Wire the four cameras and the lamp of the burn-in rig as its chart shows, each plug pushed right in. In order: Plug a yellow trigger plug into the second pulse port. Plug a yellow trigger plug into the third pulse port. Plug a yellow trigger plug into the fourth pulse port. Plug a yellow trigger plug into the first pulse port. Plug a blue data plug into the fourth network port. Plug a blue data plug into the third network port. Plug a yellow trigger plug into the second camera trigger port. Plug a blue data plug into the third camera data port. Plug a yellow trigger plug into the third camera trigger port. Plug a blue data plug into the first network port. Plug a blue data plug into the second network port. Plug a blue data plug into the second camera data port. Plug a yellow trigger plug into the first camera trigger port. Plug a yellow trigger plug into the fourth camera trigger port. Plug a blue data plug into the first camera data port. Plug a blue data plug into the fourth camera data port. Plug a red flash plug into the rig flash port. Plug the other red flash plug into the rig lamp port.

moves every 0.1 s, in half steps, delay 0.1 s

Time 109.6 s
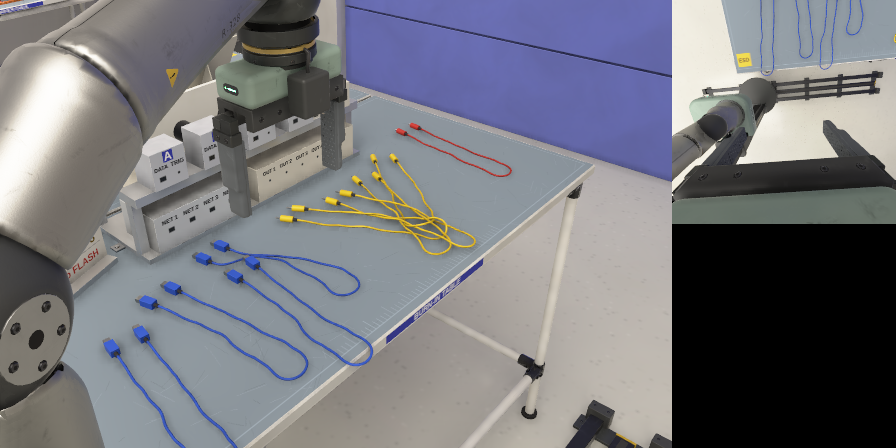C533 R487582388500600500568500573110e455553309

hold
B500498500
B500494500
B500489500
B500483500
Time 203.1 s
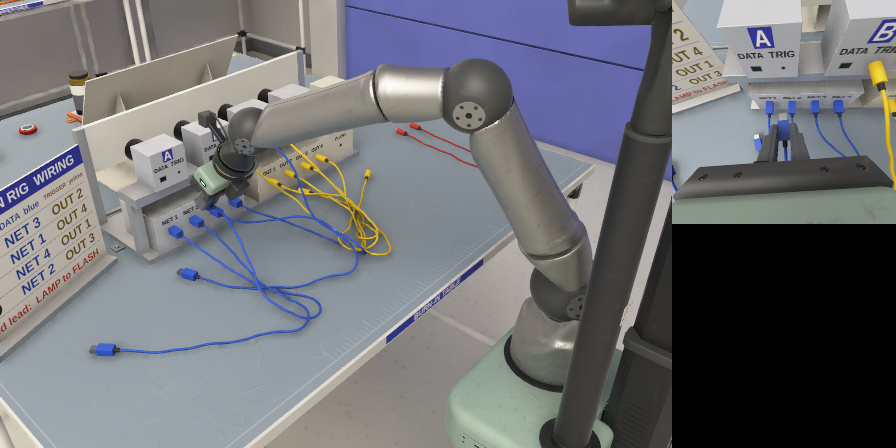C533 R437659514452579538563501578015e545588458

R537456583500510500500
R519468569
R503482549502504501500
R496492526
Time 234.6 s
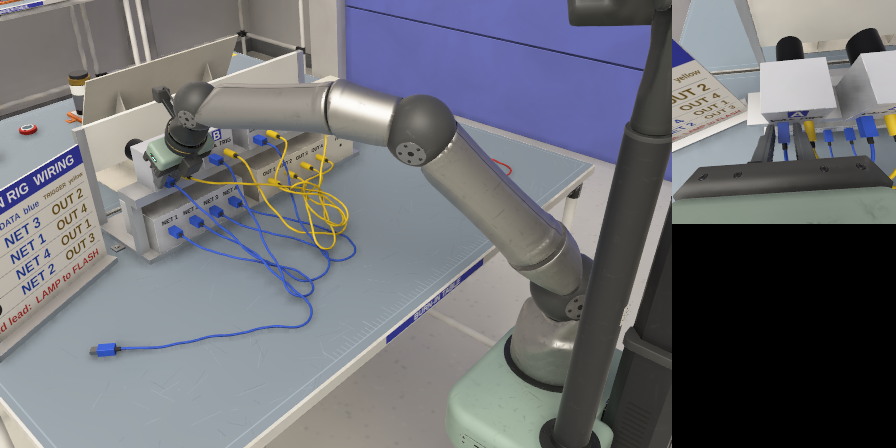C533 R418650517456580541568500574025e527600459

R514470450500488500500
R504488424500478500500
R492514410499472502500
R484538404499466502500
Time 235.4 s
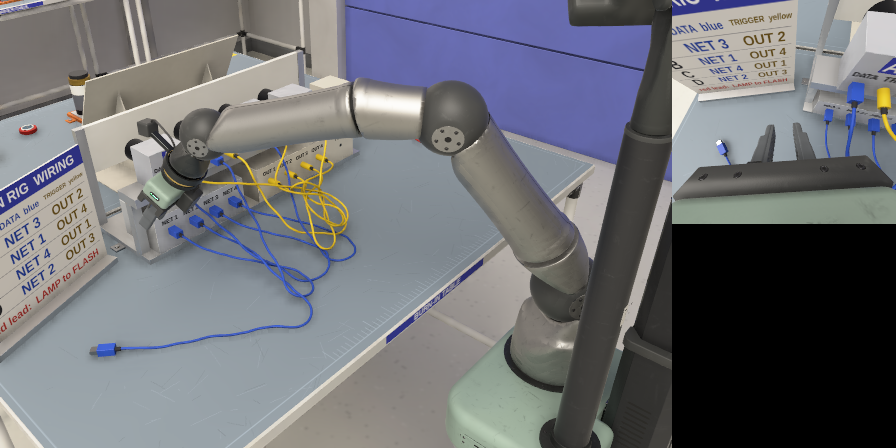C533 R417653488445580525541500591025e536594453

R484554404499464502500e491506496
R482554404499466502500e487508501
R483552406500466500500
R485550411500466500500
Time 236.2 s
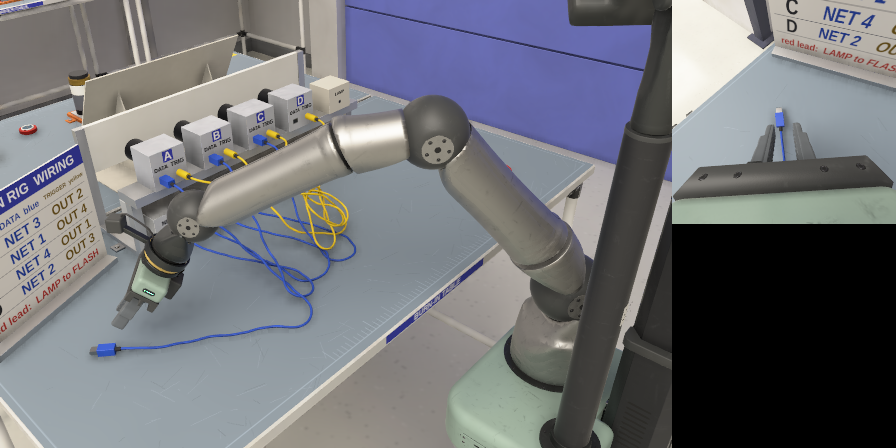C533 R409676448439579495492500600025e530598452

hold
hold
R489514500
R481530499
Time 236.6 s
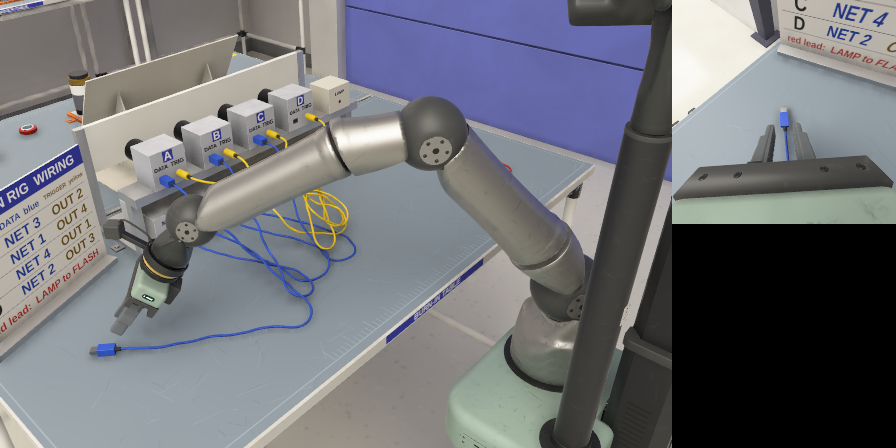C533 R409677447439579495491500600025e530598452

R475544498
R475546498
R477542499
R483534499
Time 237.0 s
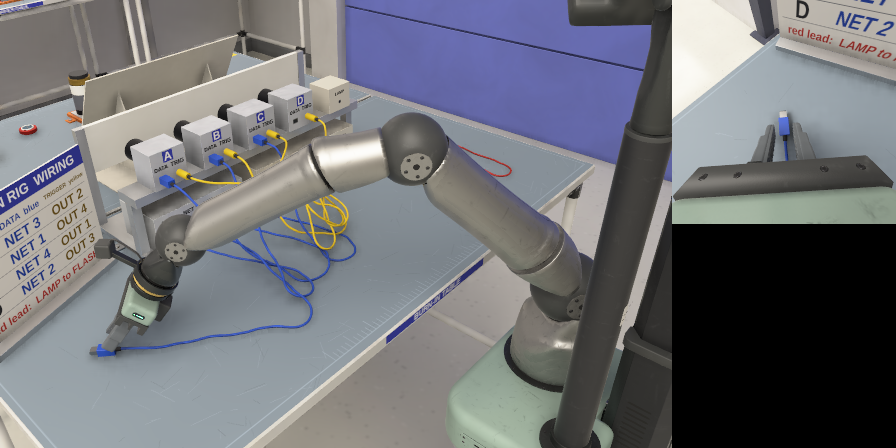C533 R404686447439579495491500600025e524604452

R492516499
hold
R502500501
hold
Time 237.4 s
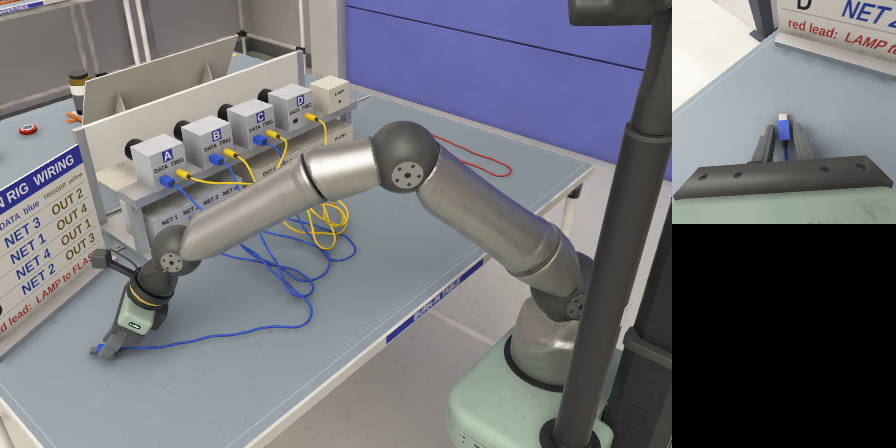C533 R402689447439579495491500600025e521607452

R500500500
hold
R500500500500498500475
hold
hold
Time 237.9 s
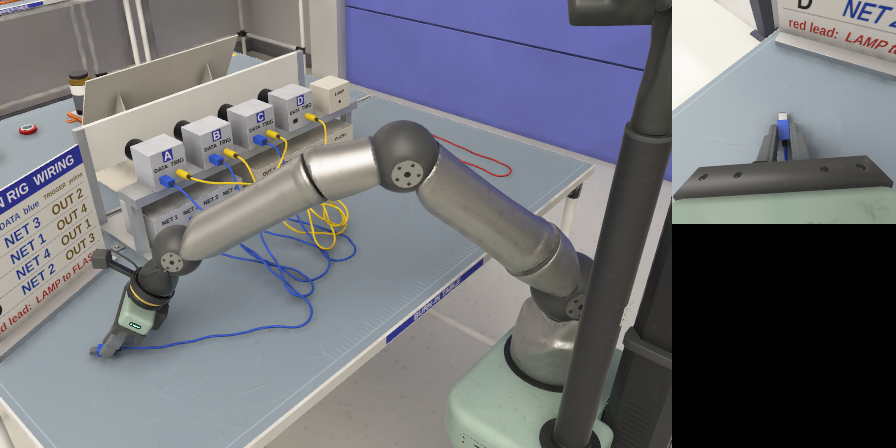C533 R402689447439579494490500600015e521607453

hold
R504490500
R515470500
R530450510500502500500
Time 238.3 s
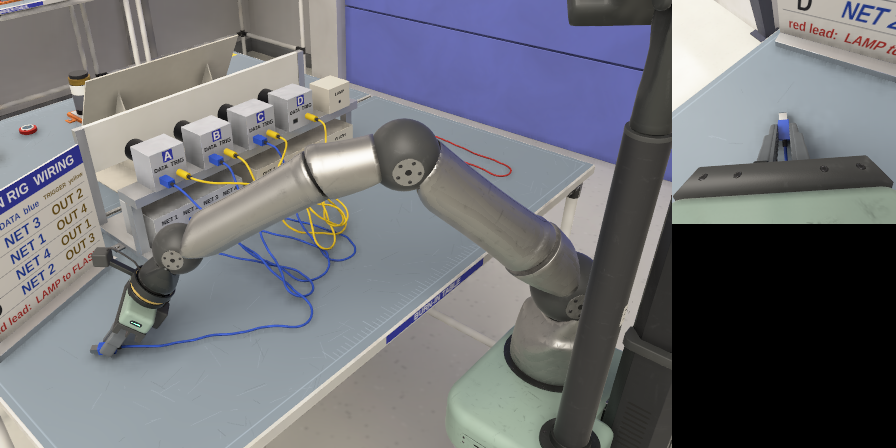C533 R403688447439579494490500600015e521606453

R546438530500506500500
R552438552500510500500
R551442571500514500500
R549450581501516498500
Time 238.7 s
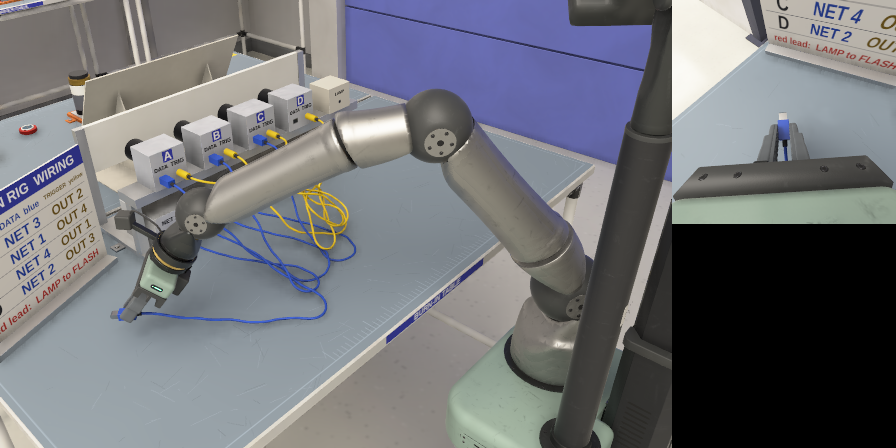C533 R413675455438578497496500600015e532597455

R549450585501516498500
R550450584500516500500
R548450583500516500500
R548450583501516498500
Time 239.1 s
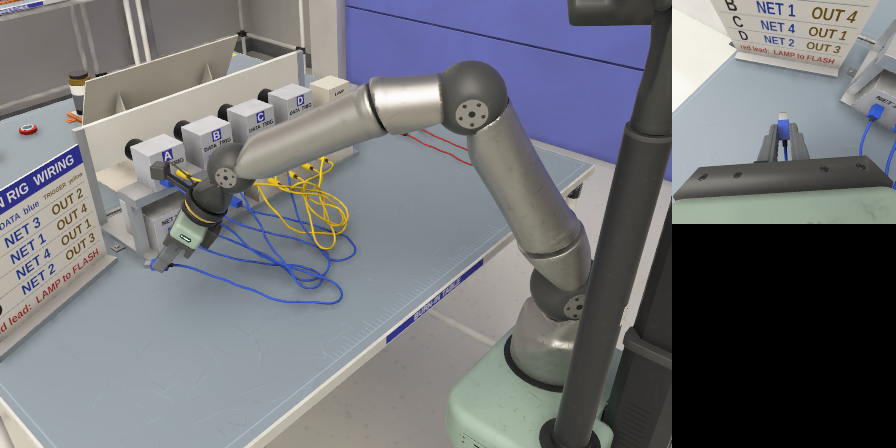C533 R424663474438578505508500600015e543589459

R548452583501516498500
R549452585500516500500
R549454585500516500500
R551460586500516500500
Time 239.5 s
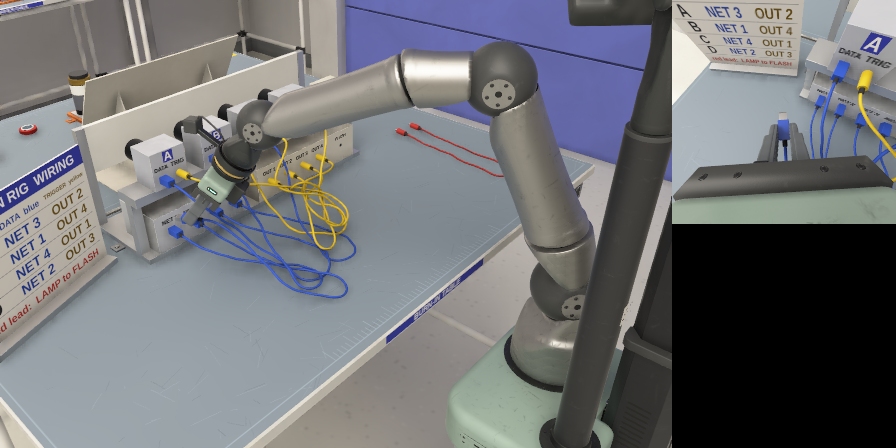C533 R435653492440579513520500598015e554584462

R552470589500518500500
R555480592500518500500
R555486592500518500500
R557488593500518500500
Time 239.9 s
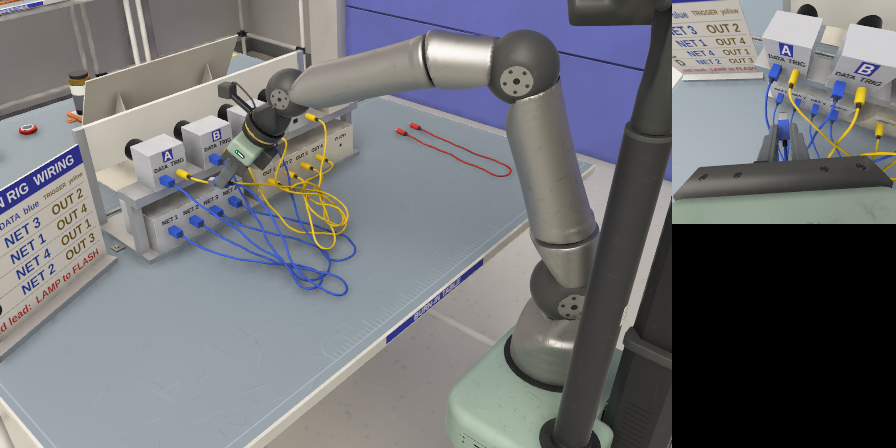C533 R445647509441579519531500595015e562581466

R556492595501518498500
R557496593501518498500
R557496593500518500500
R557496593500518500500e502502510
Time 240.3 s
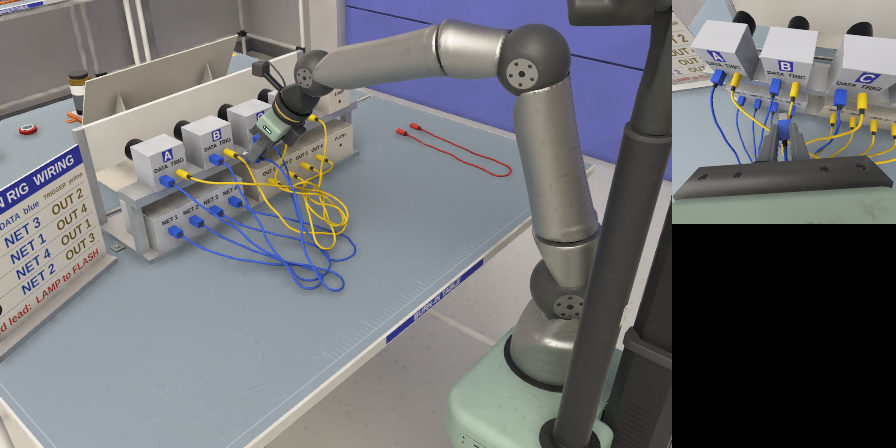C533 R459645533445579528546500589015e566580469

R554498594500518500500e498502510
R555500592500518500500e496502516
R558502596500518500500
R555510592500518500500
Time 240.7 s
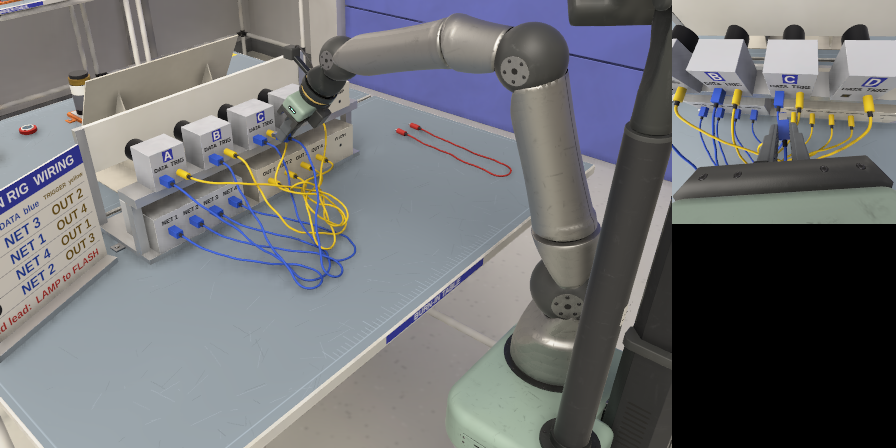C533 R470645551449579534556500583015e566580471

R552524589500518500500
R539528577502514501500
R518522560502510501500
R504512536501506498500
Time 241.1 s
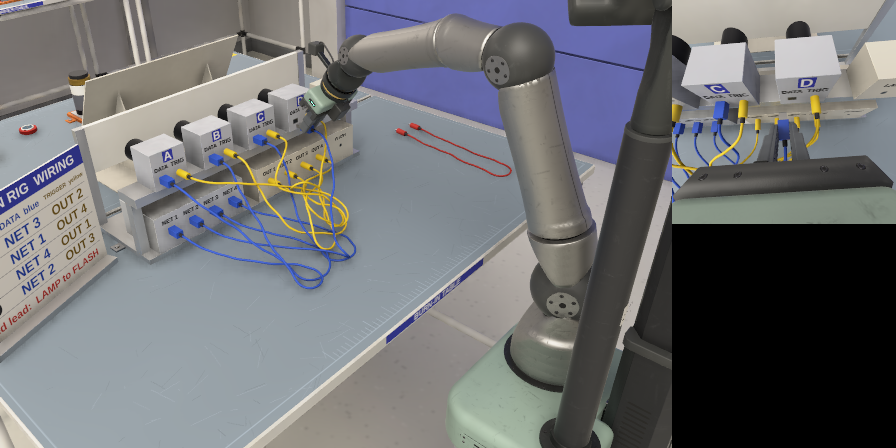C533 R482649572454579541567500575015e563582477

R500504515
hold
R500500500
hold
R495500502
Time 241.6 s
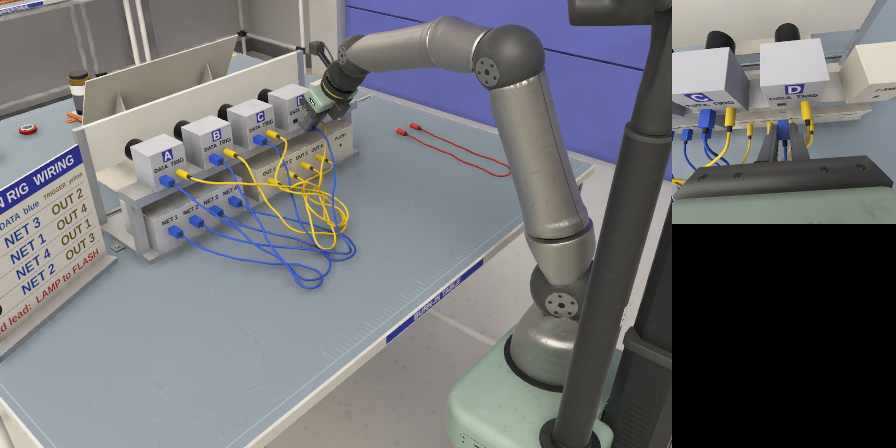C533 R482650575455579542568500573015e561583480

R488498508
R486498514
R488498512
R488498512499500502500
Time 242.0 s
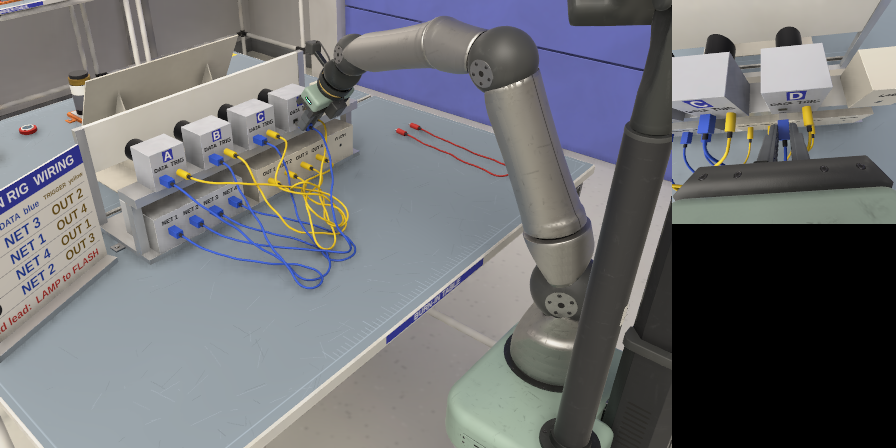C533 R480650577455579542568500573015e558584481

R486500514
R483502515
R483502515
R480502518
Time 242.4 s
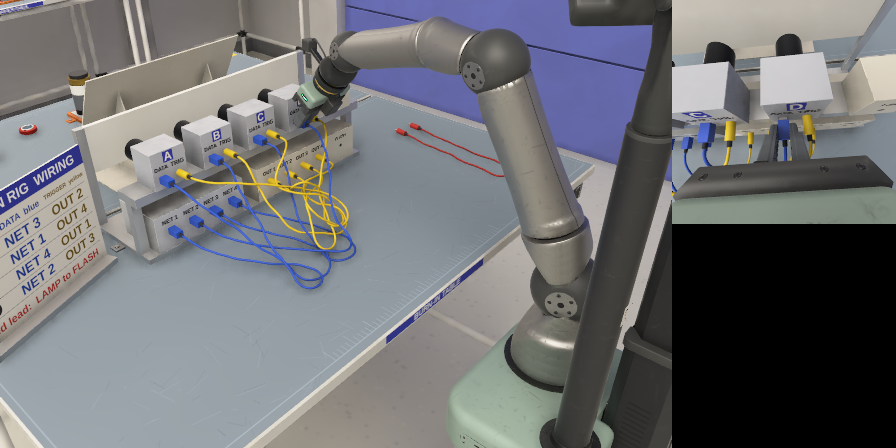C533 R478650579455579541568501573015e556586483

R486502514
R486502512
R492502508
R493502506
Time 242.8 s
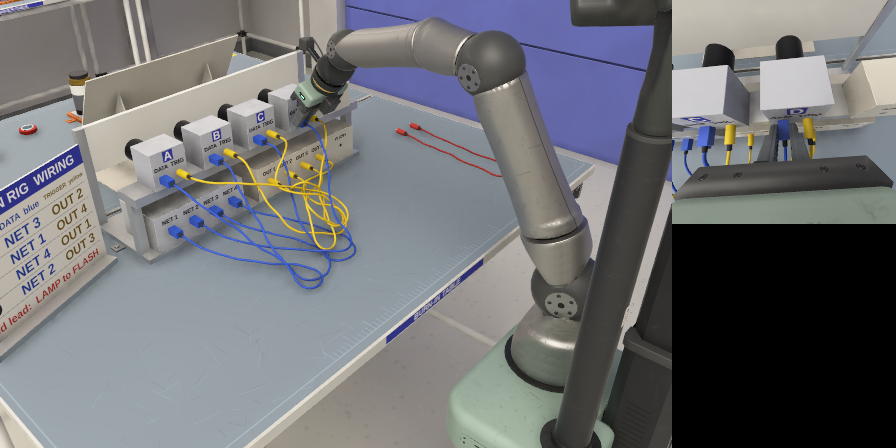C533 R477650579456580540568501573015e555586484

hold
hold
R493502506502500501510
hold
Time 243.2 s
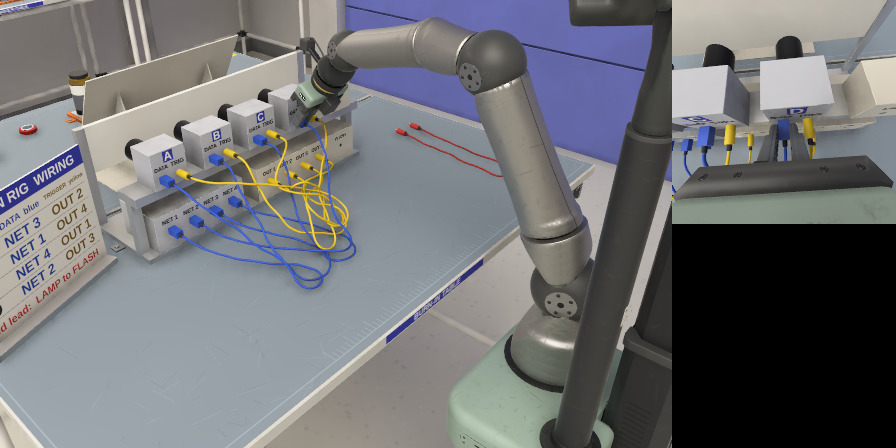C533 R477650579455579541568501573015e555586484

hold
R500500500
R507488494
R514472486
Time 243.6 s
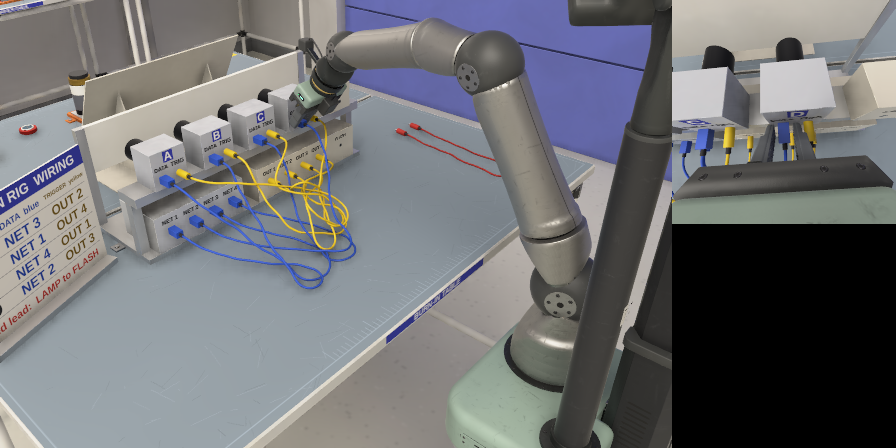C533 R476650580455579541568500573025e555586484

R535466495
R558472522
R572488552500502500500
R572508567500504500500
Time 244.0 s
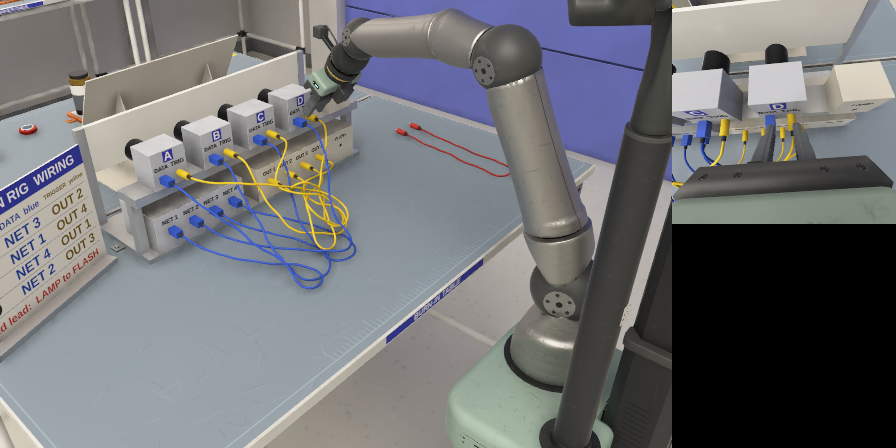C533 R486643582455579542568500573025e560584482

R569528574
R570538577500502500500
R569542574500504500500e497518544
R567542573e498520547
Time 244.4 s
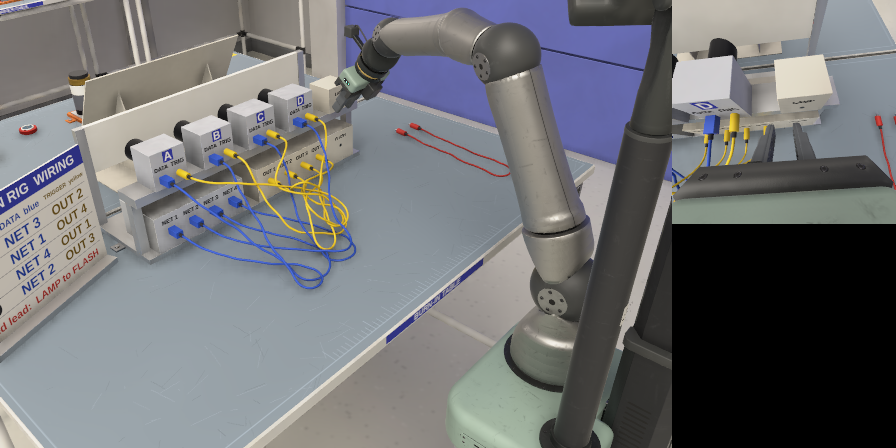C533 R502650598456579543570500572025e562586490

R567544573502502501500e502522553
R569544574502504501500
R567544573500504500500
R567542573
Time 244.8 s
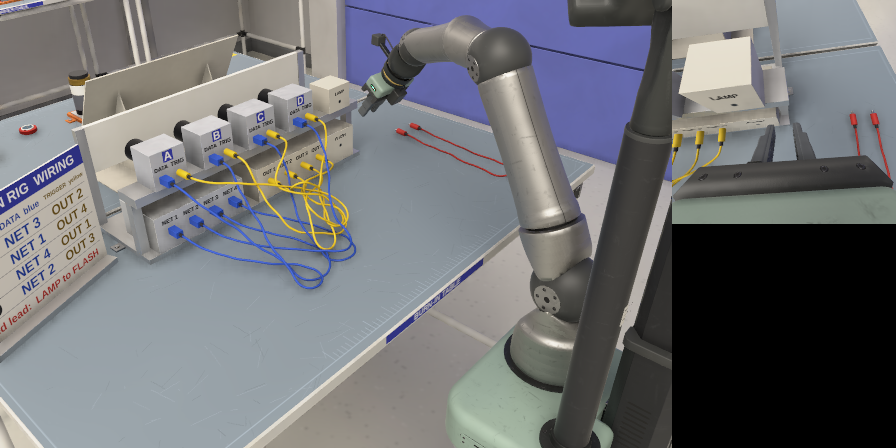C533 R515658613457579544571500570025e563591502

R567542573500502500500
R567542573500504500500
R568544572
R568542572502504501500
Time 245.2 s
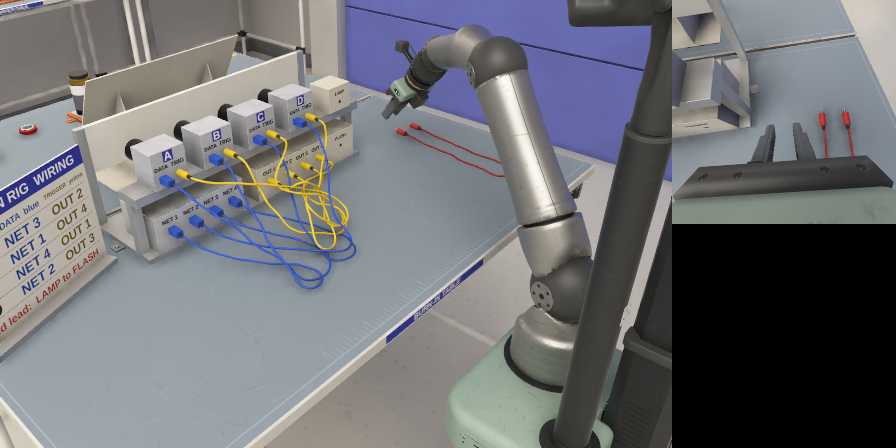C533 R530668629458579544573500569025e566598516

R560536564
R543528548
R527518529500502500500
R512506512
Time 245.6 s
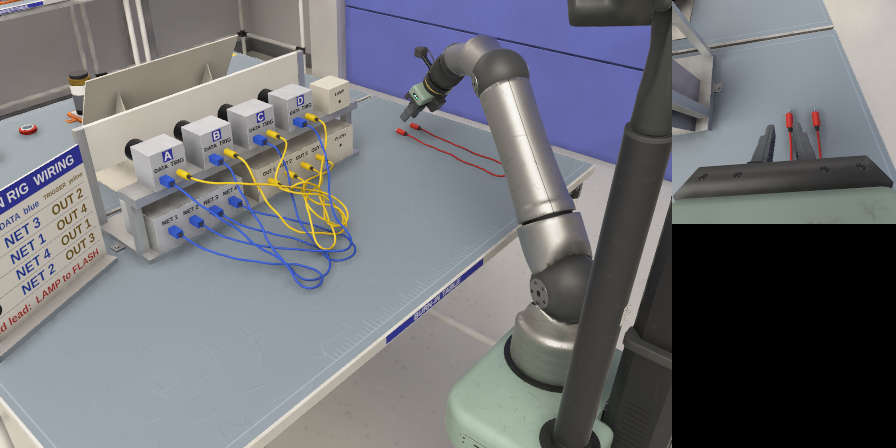C533 R542676642458579545574500568025e570608528

hold
R500498500
hold
R496508505
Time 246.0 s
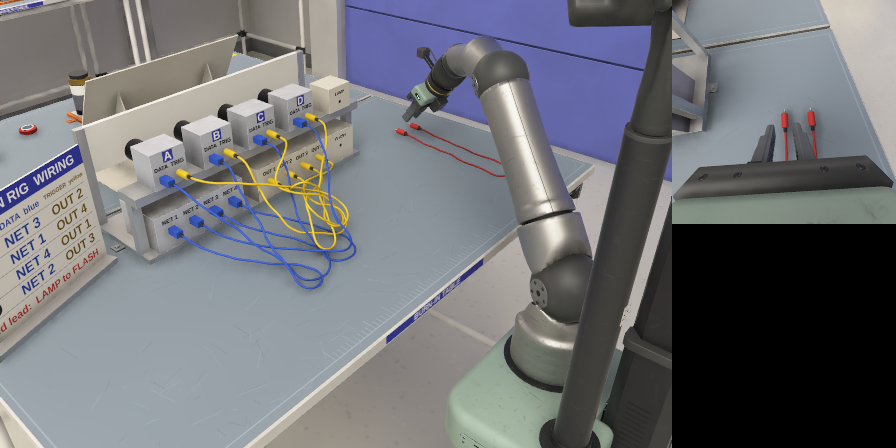C533 R544677644459579546574500567025e571609529

R489522511500502500500
R484536517
R481546520500502500500
R483546519
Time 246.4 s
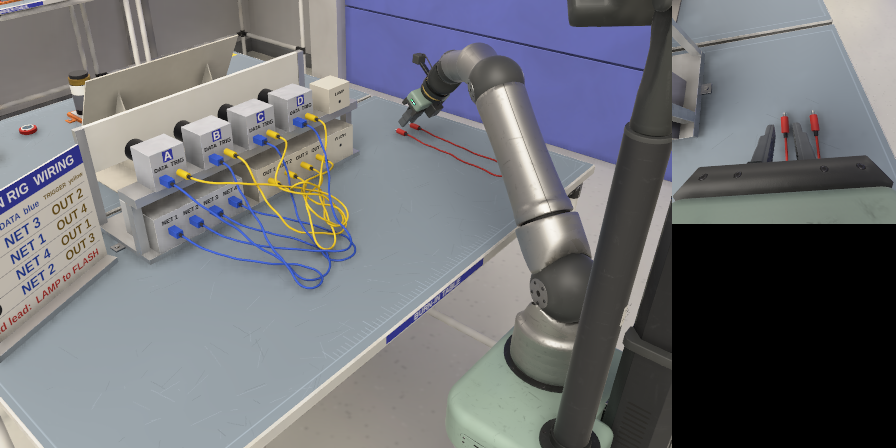C533 R542681646459579546575500566025e570612532

R485538515500502500500
R492526508
R497510503
hold
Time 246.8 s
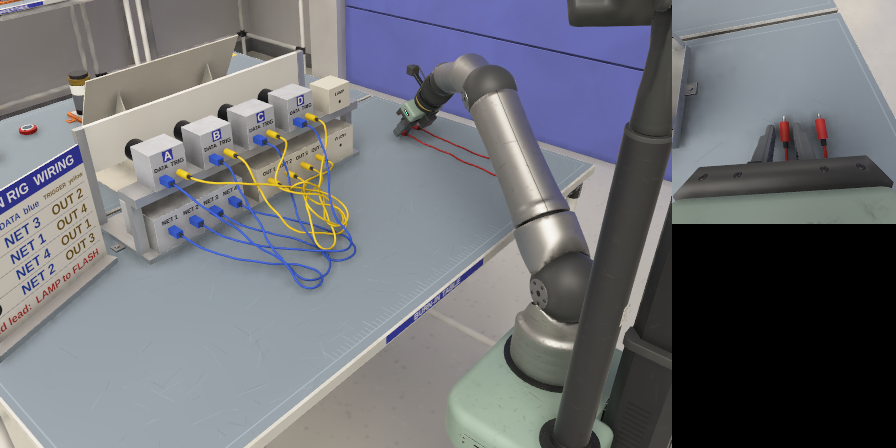C533 R539689649460579546576500565025e568617536

hold
hold
R500500500502500501475
hold
R500500500500500500500
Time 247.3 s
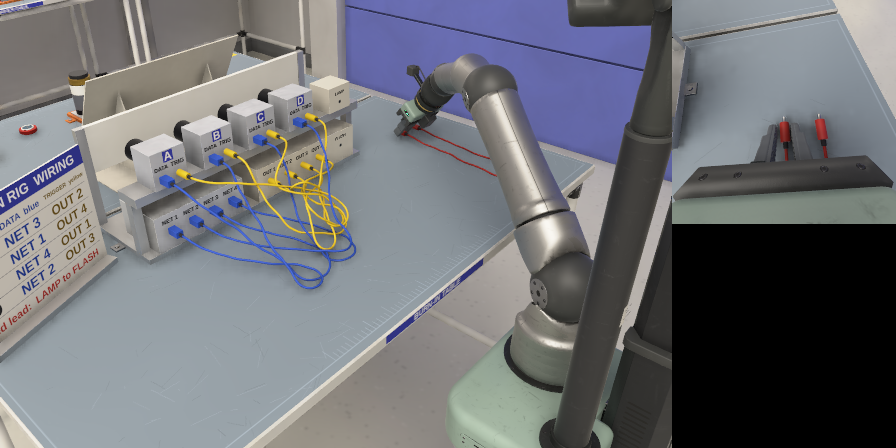C533 R539689650459578547576500565013e568617536

hold
R503490497
R511472489e497482486
R508458471
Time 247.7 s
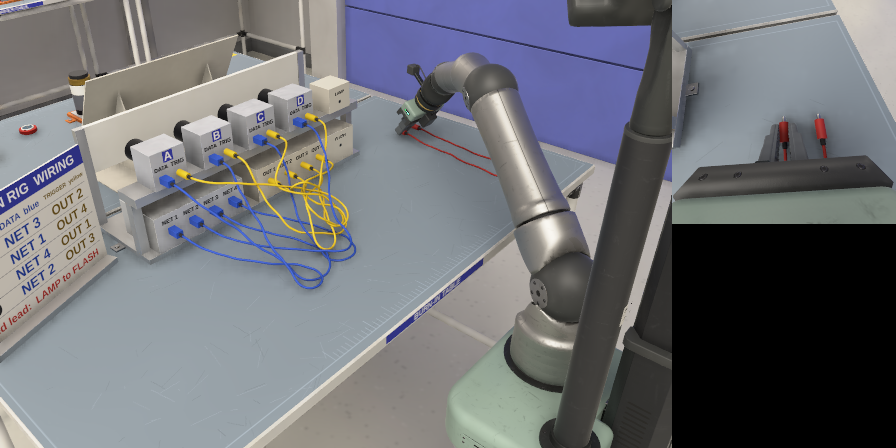C533 R539689649459579547576500566012e568617535

R494454448500498500500
R474462428498496499500
R453480420498494499500
R437496417498494499500
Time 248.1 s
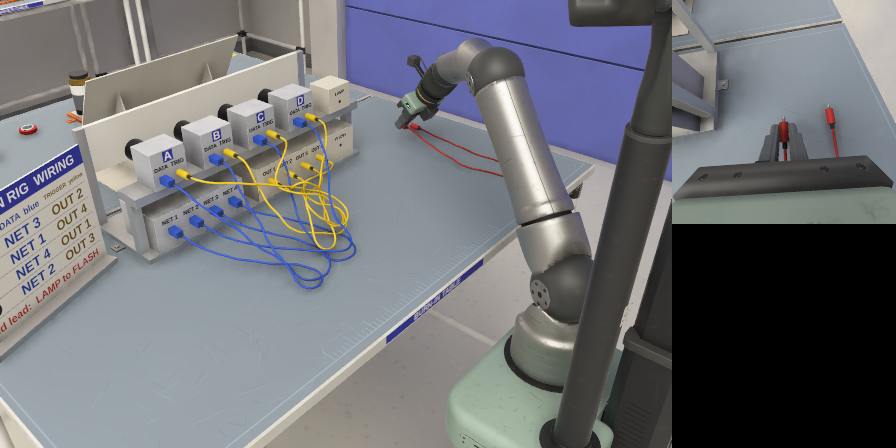C533 R536679637459579546574500567012e568606526

R435498417500494500500
R433496416500494500500
R435496417498494499500
R435498417498494499500
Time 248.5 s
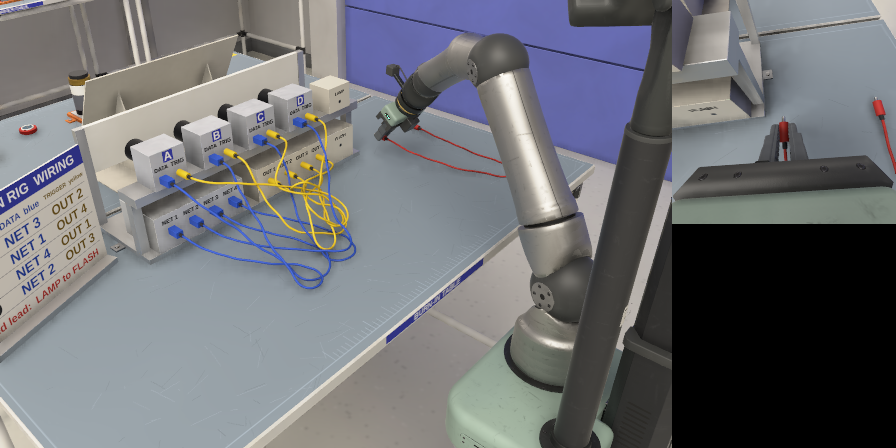C533 R522678618457579544571500570012e565596513

R435498417500494500500
R441498434500494500500
R450498464
R466500488e480504492
